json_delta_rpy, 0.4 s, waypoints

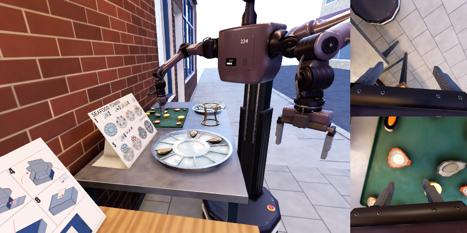R 250 -533 80, 0 0 -100, -36 -93 0, 63. L 380 388 197, 0 0 -100, 0 100 0, 110. Base. Camera 974 535 482, -59 -74 -33, -77 63 -5

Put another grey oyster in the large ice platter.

{"right": {"position": {"x": -82.7, "y": -114.9, "z": 0.1}, "rotation": {"roll": -0.2, "pitch": 0.0, "yaw": 0.0}}, "left": {"position": {"x": 0.2, "y": 0.1, "z": 0.0}}, "base": {"forward": 0.0, "left": 0.1, "turn_left": 0.0}}
